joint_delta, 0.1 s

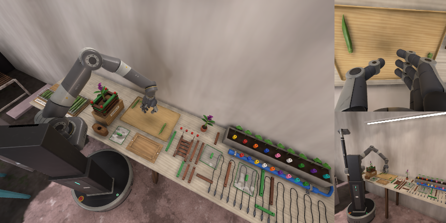R joints 42 50 -30 94 -130 -56 49, 329 -513 114, 3 6 -100, 55 83 7, 27, tips 0 -27 176, 30 25 178, 0 24 178, -30 25 178. Torso joints 836. Base. Camera -421 -517 1139, 57 -11 -81, -10 -99 6

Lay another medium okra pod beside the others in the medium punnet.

R555522498476496509457501t500501500i500500500m500500500r500500500 B500500500
